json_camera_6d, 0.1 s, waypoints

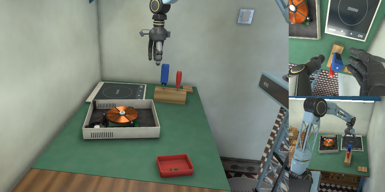R 70 -212 1140, -4 90 44, -10 -44 89, 72, tips 0 -50 176, 30 45 178, 0 45 178, -30 45 178. Base. Camera 557, 4 -90 -43
{"arm": {"position": [0.070, -0.212, 1.140], "rotation": [-0.994, 0.012, -0.107, -0.101, -0.439, 0.893], "gripper": 0.072, "thumb": [0.000, -0.050, 0.176], "index": [0.030, 0.045, 0.178], "middle": [0.000, 0.045, 0.178], "ring": [-0.030, 0.045, 0.178]}, "base": [0.000, 0.000, 0.000]}

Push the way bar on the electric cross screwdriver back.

{"arm": {"position": [0.092, -0.224, 1.160], "rotation": [-0.981, -0.111, 0.161, 0.193, -0.415, 0.889], "gripper": 0.070, "thumb": [0.000, -0.047, 0.176], "index": [0.030, 0.045, 0.178], "middle": [0.000, 0.045, 0.178], "ring": [-0.030, 0.045, 0.178]}, "base": [0.000, 0.000, 0.000]}
